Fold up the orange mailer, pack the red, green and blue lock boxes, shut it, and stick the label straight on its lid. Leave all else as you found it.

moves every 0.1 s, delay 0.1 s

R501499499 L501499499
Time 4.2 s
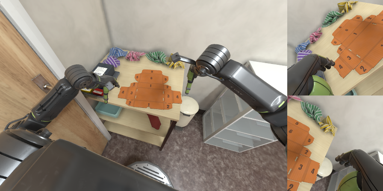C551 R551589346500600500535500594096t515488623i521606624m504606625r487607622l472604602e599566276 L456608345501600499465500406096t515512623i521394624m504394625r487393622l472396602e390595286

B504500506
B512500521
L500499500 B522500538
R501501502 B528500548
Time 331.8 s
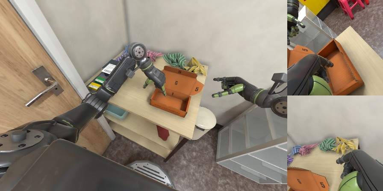C551 R580589339424553537544500590069t515488623i515601625m507543575r490540566l478539560e619582225 L513606347498599511409493542072t515512623i515395624m506456574r490460566l478461560e448600316

L499500499e524510489
Le512504495
hold
hold
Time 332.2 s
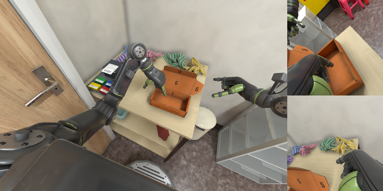C551 R580589339424553537544500590069t515488623i515601625m507543575r490540566l478539560e619582225 L513606347497599511409493542072t515512623i515395624m506456574r490460566l478461560e454602313

hold
hold
Rt500516501i499490500 L495499498502495500500t500485501i499510501e490501500
Rt500517501i499489500 L490499496504491500500t500483501i499512501e479503499
R497499499t500515501i500489500 L484499495505487500500t500486501i500514501e470503498
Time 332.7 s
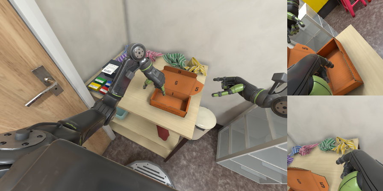C551 R580589339424553537544500590052t515501624i515592626m507543575r490540566l478539560e619582225 L511606346496599514407492535055t515500624i515404625m506456574r490460566l478461560e450603313

R497499500t500514500i500490499 L481499495505484500500t500487500i500512500e464501498
Rt500515500i500488500 L479499496506483500500t500493500i500512500e460499498
R499500500t500513500i500488500 L478499498506483500500t500495500i500509500e460496498
R498500500t501502500i501496500 L477499499506482500500t500496500e460492497
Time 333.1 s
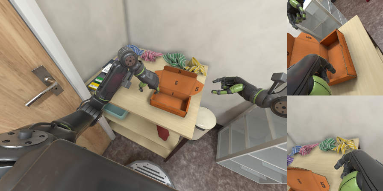C551 R580589339424553537544500590029t515517624i515579625m507543575r490540566l478539560e619582226 L502605345492597521401490510037t515490624i515419625m506456574r490460566l478461560e433603312

Rt502514498i502485498m500500498r500500498l501501498 L477500500506483500500e466494494
R498499500t500501500i500495500m499500500r501500500l501500500 L476500501506483500500t500497500i500501500
Rt499501500r500500501 L475499501506483500500i500505500
R499499500500501500500t500510498i500490498m500500499r500500499l500500499 L473499503506483501500t500499500i500501500
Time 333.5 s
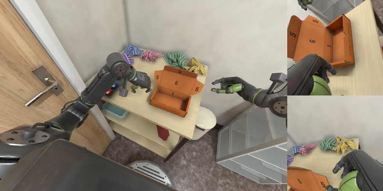C551 R579589340424553537544500590020t515522624i515571625m506543574r490540566l479539559e619583226 L492606346486595527402490482032t515486624i515422626m506456574r490460566l478461560e420602308

R499500500t500499500i500501500m501500500r499500500l499500500 L472499504506483501500i500499500
R498500500m500500501l500500501 L472500505506483500500
R498500500r500500501l500500501 L472500506506483500500
L471499507506482501500
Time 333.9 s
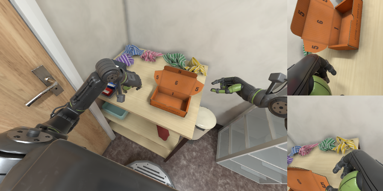C551 R579590340424553538545500590020t515522624i516572625m506543574r490540566l478539560e619583226 L479606349478593530410493456032t515486624i515421626m506456574r490460566l478461560e412602302

R499499500 L471499507506483501500
R499499501 L470500508506483501500
R498500500 L469500509506483501500
R498500500 L469499510507483501500
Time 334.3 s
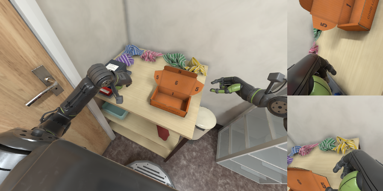C551 R579590340424553538545500590021t515521624i516572625m506543575r490540566l478539560e619583227 L466606354469590531425497434032t515486624i515421626m506456574r490460566l478461560e405602297

L469499510507483500500
L469500510506483500500
L469502511505484501500
R499499500 L466509513504488501500e488500482
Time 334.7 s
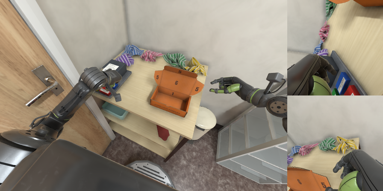C551 R579590341424553538545500590021t515521624i516572625m506543575r490540566l478539560e619583227 L452607359461587530445504417032t515486624i515421626m506456574r490460566l478461560e400602291

L464517514503494500500e484499476
R499499499 L469519512e485497478
L479516509
L489508505
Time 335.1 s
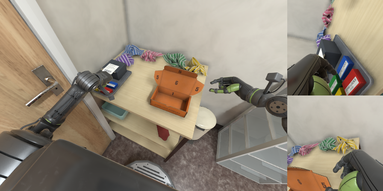C551 R579590341424553538545500590021t515521624i516572625m506543575r490540566l478539560e619584227 L439614365460586530449506414032t515486624i515421626m506456574r490460566l478461560e394601282

hold
hold
hold
hold
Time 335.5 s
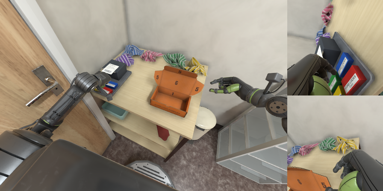C551 R579590341424553538545500590021t515521624i516572625m506543575r490540566l478539560e619584227 L439615365459586530449506414032t515486624i515421626m506456574r490460566l478461560e394601282

hold
L501499499
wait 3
L502503498500501500500
L504507498
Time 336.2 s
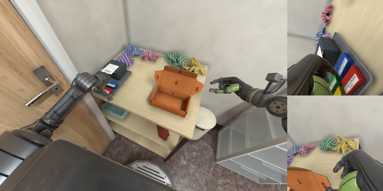C551 R579590341424553538545500590021t515521624i516572625m506543575r490540566l478539560e619584227 L439615365460586530449506414032t515486624i515421626m506456574r490460566l478461560e394601282

L504509498500501500500
L502510499500502500500
L501512499
L500512499
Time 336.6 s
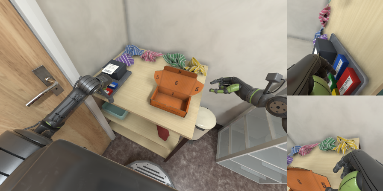C551 R579590341424553538545500590021t515521624i516572625m506543575r490540566l478539560e619584227 L440620365460586531447506415032t515486624i515421626m506456574r490460566l478461560e394603279

L500508499
L500505499
hold
hold
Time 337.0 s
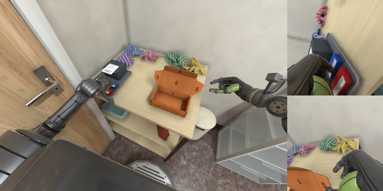C551 R579590341424553538545500590021t515521624i516572625m506543575r490540566l478539560e619584227 L441624365460586531447506416031t514485624i515421626m506456574r490460566l478461560e395604278

Lt501494500i500506500
Lt501498500i500502500
Lt501493499i501506499m500500498r500500498l501500499
Lt501492499i501506499m500500497r500500497l501500497
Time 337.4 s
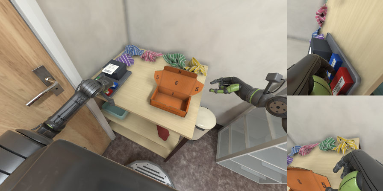C551 R579590341424553538545500590021t515521624i516572625m506543575r490540566l478539560e619584227 L441624364460586531447506415028t514484624i515425625m506456574r490460566l479461559e395604278

Lm500500497
Li500502500m500500497r500500497l500500497
Lt501492499i500503499m500500497r500500497
Lt501491499i500504499m500500497l500500498
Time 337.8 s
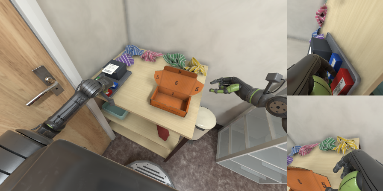C551 R579590341424553538545500590021t515521624i516572625m506543575r490540566l478539560e619584228 L440624364460586531447506415026t514483624i516429625m506456570r490460562l479461556e395604278

Lm500500497r500500497l501499498
Lt502487498i501506499m500500497l501499498
Lm500500497r500499497l500499498
Lm500500497l500500498
Ll500499498e510510496
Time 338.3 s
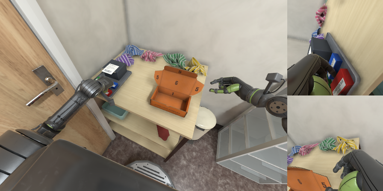C551 R579590341424553538545500590021t515521624i516572625m506543575r490540566l478539560e619584228 L440624364460586531447505415025t514483624i516430624m506456565r491459558l479459553e395604278

Lm500499498r499499499e521520493
Lr499499499l500499499e526523492
L500500501t502488499e527521492
Le529520492
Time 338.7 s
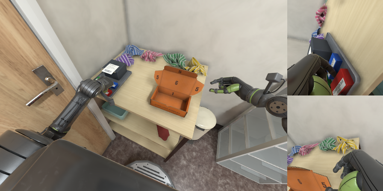C551 R579590341424553538545500590021t515521624i516572625m506543575r490540566l478539560e619583228 L440623364460586531447505415025t514483624i516430624m506455563r490458557l479458551e405612275

Lr500499499e525516494
hold
hold
L500489501
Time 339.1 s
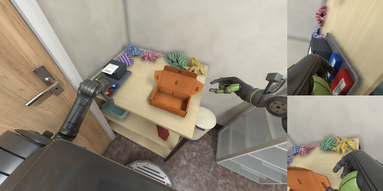C551 R578590341424553538545500590021t515521624i516572625m506543575r490540566l478539560e619584228 L440623364460586531447505415025t514483624i516430624m506455563r490458556l478458551e411616274

L501478500501501500500
L505473498500507500500
L511474495500513500500t501494499i500505500
L523478491500516500500t500497499i499502500m500500501r500500501l500501501
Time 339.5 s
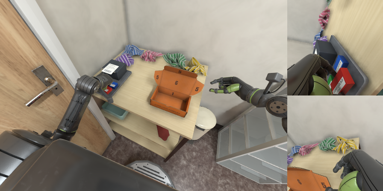C551 R579590341424553538545500590021t515521624i516572625m506543575r490540566l478539560e619583227 L442615364462586534441506420024t515480625i516428625m506455563r490457556l478458551e408613279

L535482487500518500500i500503500m500500503r500500502l500501502
L543485485500517500500m500501503r500501503l501501503e509499514
L547488485500516500500m500501503e515502516
L549490484500515500500e518502518
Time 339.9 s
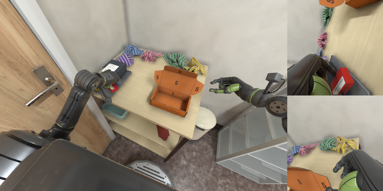C551 R579590341424553538545500590021t515521624i516572625m506543575r490540566l478539560e619584227 L459608359472586543422506437024t515481624i515427625m506456566r490458559l479459553e411612285

L549492484499514499500i500504499r500500501e521502518
L549493484499514499500e524503518
L549494484500514499500t499497500e526503517
L549495485500514500500t499496500e528502516
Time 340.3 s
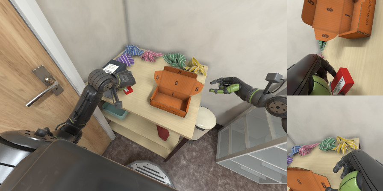C551 R578590341424553538545500590021t515521624i516572625m506543575r490540566l478539560e618584227 L481604352482586547411505456024t515481624i515428625m506456567r490458560l479460554e422613293

L548496485500515500500t500495500i501505500e529501515
L548497486500516499500t500494499i501506499m500500499r500500499l500500499e528500513
L547498486499517499500t500493499i501507499m500499498r500499498e526499512
L543498488499518499500t500494499i500506499l500499498e523497510
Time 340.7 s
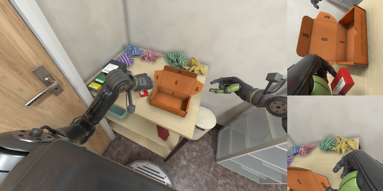C551 R578590341424553538545500590021t515521624i516572625m506543575r490540566l478539560e618583227 L503603345493586550403505478024t514481624i516428625m506456567r490458559l479460554e434613299

L537499489500518499500t500493499m500499498r500499498
L534500490500519499500t501492499i501507499
L532500491500519499500t501493499i501506499
L531500492500518499500t501492499i501508499m500500499r499500499l500500499
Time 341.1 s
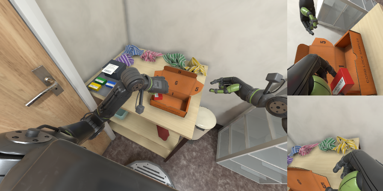C551 R578590341424553538545500590021t515521624i516572625m506543575r490540566l478539560e618584227 L520603341508586550400505506024t514481624i516428625m506455564r490457557l478459552e441611303

L529500492500518499500t501491498i501509498
L527501494499519499500t500492499i500507499m500500499
L525503497499518499500t501491499i501508498
L523511500500514500500
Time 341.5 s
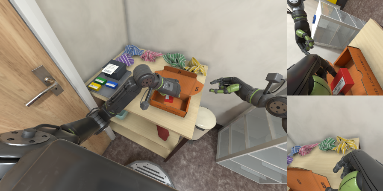C551 R578590341424553538545500590021t515521624i516572625m506543575r490540566l478539560e618584227 L534604337521587545406506534024t514481624i515428625m506455563r490457556l478459551e447608307

L520521503500510500500r500499499e511502497
L513535504500506499500t500491499
L505544503
L500536502
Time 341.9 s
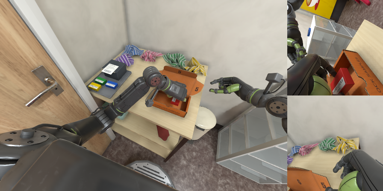C551 R578590341424553538545500590021t515521624i516572625m506543575r490540566l478539560e618584227 L542616338527587542411506546024t514481624i516428625m506455563r490457556l478459551e448611303

L498518500
L498506499t501493499i500507499
Lt502494499i500506499
L499502500t503493499i501507499
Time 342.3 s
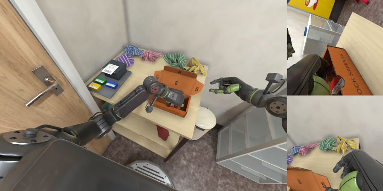C551 R578590341424553538545500590021t515521624i516572625m506543575r490540566l478539560e618584227 L542623339528586542411506546024t513481624i515428625m506455563r490457556l478459551e447612302

Lt503492499i501508499
L499499500500500500500
hold
Lt502491499
hold
L499499499500500500500
hold
L499499500
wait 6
Lt501495499i500505499
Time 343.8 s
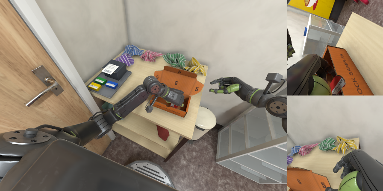C551 R578590341424553538545500590021t515521624i516572625m506543575r490540566l478539560e618584227 L543623339528586543412506546024t513480624i515428625m506455563r490457556l478459551e447612302

Lt500499500i500501500
L499499499t500502500i500498500
Lt500504500i500496500
Lt500504500i500496500
Li500496500m500500501r500500501
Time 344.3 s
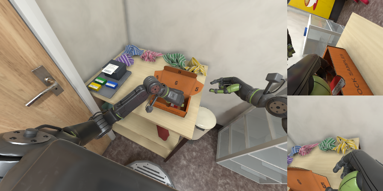C551 R578590341424553538545500590021t515521624i516572625m506543575r490540566l478539560e618584227 L542623339528586543412506546028t513484624i515425625m506455563r490457556l478459551e447612302

Lt501501500m500501505r500501502l501502503
Lm500500506r500502506l501502505
L499493499i500499500m500500506r500501503l500501504
L498482498500499500500t501500500m500500505r500501506l500500502
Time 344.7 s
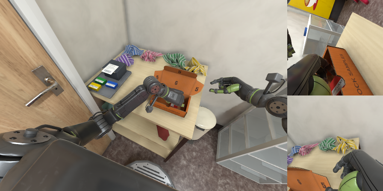C551 R578590341424553538545500590021t515521624i516572625m506543575r490540566l478539560e618584227 L542623339528586542412506546031t514485624i515422625m506456568r490458560l479461555e447612302

L494469496m500501505r500501505l500500502
L488458492
L482461492500497501500t500501500i500499500
L478478495501490501500r500500501l501500502
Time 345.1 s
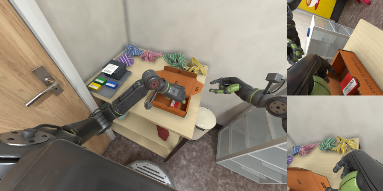C551 R578590341424553538545500590021t515521624i516572625m506543575r490540566l478539560e618583227 L539609336527586543411506545031t515485624i515422625m506456574r490459565l478461557e447609307

L476493499502484501500e490507491
L475498502503482501500
L472498505503481501500l500500501
L469498507503481501500
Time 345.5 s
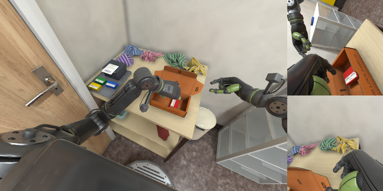C551 R578590341424553538545500590021t515521624i516572625m506543575r490540566l478539560e618584227 L528605337515585551403504522032t515486624i515421625m506456574r490459566l479461559e442611303

L467498508503482501500
L466498509503482501500
L464498511503481501500
L463498513503481502500e486504492
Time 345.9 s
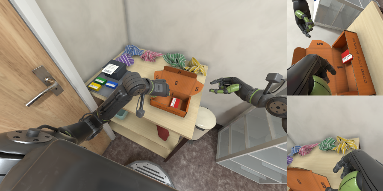C551 R578590341424553538545500590021t515521624i516572625m506543575r490540566l478539560e618584227 L513605342499583556400503494032t515486624i515421625m506456574r490459566l478461559e434613299

L461499514503481502500e486503491
L461499515504482501500e485501492
L461498517504482501500e485500493
L461498517503481501500
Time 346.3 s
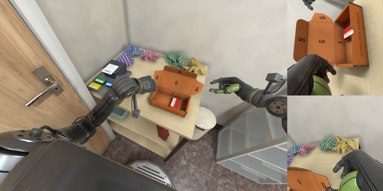C551 R578590341424553538545500590021t515521624i516572625m506543575r490540566l478539560e618583227 L496604349481580557406502467032t515486624i515421625m506456574r490459566l478461559e428614296

L460498518503481501500
L461499518503482502500
L462499519503481502500
L463499519503481501500
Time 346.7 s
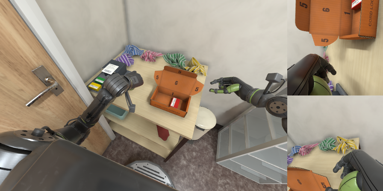C551 R578590341424553538545500590021t515521624i516572625m506543575r490540566l478539560e618584227 L479604357464577553419503441032t515486624i515421625m506456574r490459566l478461559e422613294

L464499519503481501500
L465499519504481501500
L467505520503485501500
L469518520502492501500
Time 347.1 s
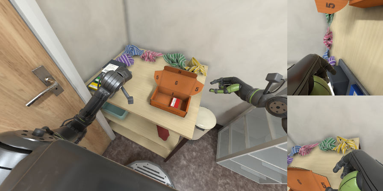C551 R578590341424553538545500590021t515521624i516572625m506543575r490540566l478539560e618584227 L463604366450575544439505421032t514486624i515421625m506456574r490459566l478461559e420612293

L472526518501497500500
L479525514
L488517508
L496508503
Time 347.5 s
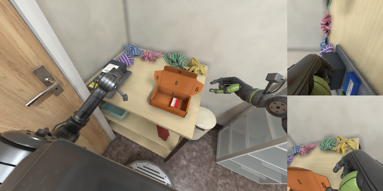C551 R578590341424553538545500590021t515521624i516572625m506543575r490540566l478539560e619584227 L452615374447574541443505418032t515486624i515421625m506456574r490459566l478461559e414612288

hold
L500499499
hold
L499501500
